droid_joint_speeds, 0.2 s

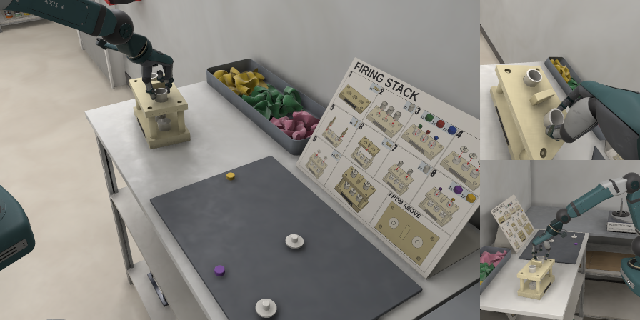R joints 1 9 112 21 0, 587 6 140, 0 0 -100, 100 -2 0, 19, tips 16 22 124, 15 68 126, 6 45 62. Torso joints 490. Base. Camera -92 -845 688, 62 52 -59, 65 -76 0

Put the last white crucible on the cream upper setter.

[0.00, 0.01, 0.01, -0.02, 0.00, 0.96, 0.000, -0.044, 0.009, -0.002, 0.038, 0.012, 0.000, 0.000, 0.000, 0.000, 0.000, 0.000, 0.00]
